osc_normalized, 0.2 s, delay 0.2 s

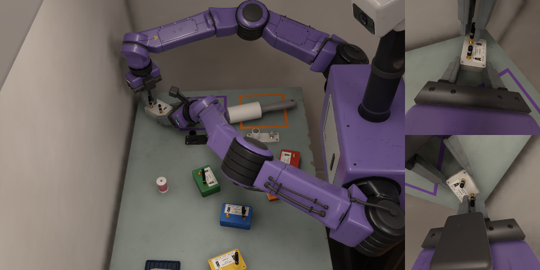R 650 -254 862, -1 0 -100, 77 63 0, 16. L 592 -231 822, 71 -45 -55, -54 -84 0, 54. Base. Camera 319 694 1815, 12 -64 -76, -99 -8 -8

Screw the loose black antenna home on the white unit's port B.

[0.001, 0.000, 0.002, 0.000, 0.000, -0.019, 0.99, 0.000, 0.000, 0.000, 0.000, 0.000, 0.000, 0.05, 0.000, 0.000, 0.000]
